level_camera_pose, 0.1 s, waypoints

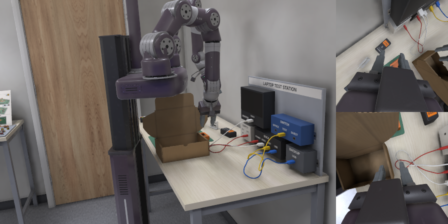R 162 389 1399, -8 88 46, 99 1 16, 42. L 252 286 1630, 39 88 -25, -52 -1 -86, 40. Base. Camera 540, -2 22 97, 100 7 0
R540597600492588546599501516042 L563571658539588475448499414040 B500500500

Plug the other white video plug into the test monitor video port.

R541597600493588546599500515042 L563571657539589475448499414041
